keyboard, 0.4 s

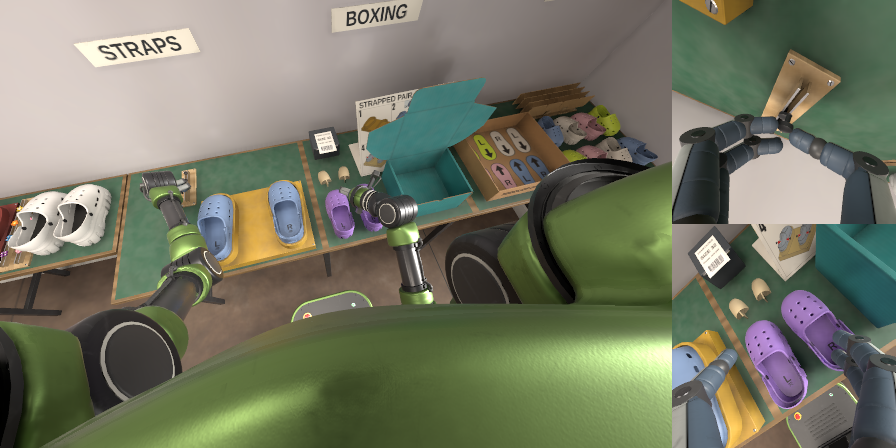R 78 658 389, -2 84 55, 94 20 -28, 105, tips 0 -62 145, 12 60 147, -12 60 147. L -630 777 489, -13 79 60, -84 24 -49, 7, tips 0 14 130, 12 -14 131, -12 -8 130. Base. Camera 1620, 0 92 40, 100 0 0

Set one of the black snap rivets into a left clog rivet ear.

L> d71 r62 s8 k14 e10 j10 x1
